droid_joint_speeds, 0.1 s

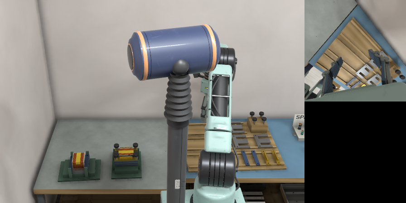R joints 10 46 3 72 -2 62 -65, 629 -90 130, -1 1 -100, 85 -53 -1, 98. Torso joints 347. Base. Camera -963 244 1170, 85 -4 -52, -6 -100 -1

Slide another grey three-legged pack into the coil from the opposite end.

[0.44, 0.51, 0.25, -0.83, -0.22, 0.33, -1.49, 0.27, -0.001, 0.000, 0.000, 0.00]
